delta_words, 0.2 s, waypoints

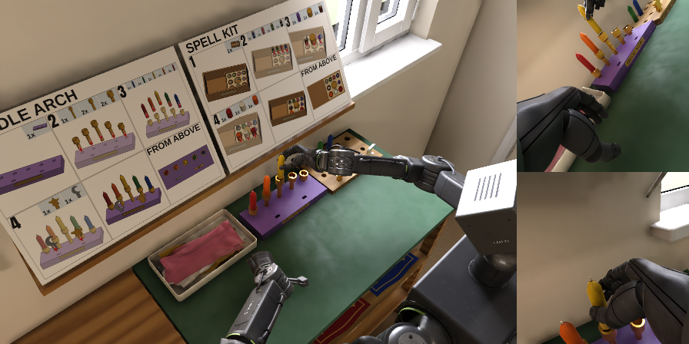R 72 906 911, -80 60 -3, -5 -1 100, 14, tips 13 27 104, 20 53 105, 4 54 104, -8 36 47, -19 36 43. L 19 1022 607, -4 99 16, 23 17 -96, 38, tips 13 -14 105, 18 -64 105, 3 -64 105, -10 -65 102, -23 -67 92. Base. Camera 1091, 0 72 70, 100 0 0

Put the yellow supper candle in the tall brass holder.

R down 4 near 1 tipaway 0 close 14t501512496i499493498m500493497r500499500l500499501 L right 0 tipaway 0 open 1t500500500i500500500m500500500r500501500l500500500 B500500500
